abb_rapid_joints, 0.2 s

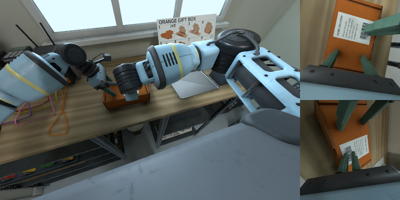R joints 121 19 -99 110 55 -84 8, 534 -35 82, 58 -2 -82, 82 -5 58, 11. L joints 107 24 -76 80 92 -79 -39, 579 47 78, 0 -39 -92, -100 5 -3, 69. Torso joints 400. Base. Head -18 53. Camera 184 -23 447, 57 -19 -80, -31 -95 0
T_ROB_R: MoveAbsJ [120.6,19.5,-99.0,110.0,55.1,-84.3,7.9], vmax, fine, tool0;
T_ROB_R: g_MoveTo 11.0;
T_ROB_L: MoveAbsJ [107.0,23.5,-76.1,79.6,92.2,-79.1,-39.4], vmax, fine, tool0;
T_ROB_L: g_MoveTo 68.6;
Set_torso [400.5];
Set_base [0.0,0.0,0.0];
Set_head [-18.0,53.0];

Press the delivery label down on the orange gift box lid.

T_ROB_R: MoveAbsJ [120.2,19.4,-99.1,109.8,55.6,-84.3,7.8], vmax, fine, tool0;
T_ROB_R: g_MoveTo 12.0;
T_ROB_L: MoveAbsJ [106.2,22.6,-76.7,77.7,92.6,-79.5,-40.2], vmax, fine, tool0;
T_ROB_L: g_MoveTo 69.5;
Set_base [0.2,0.0,0.0];
Set_head [-17.9,53.0];
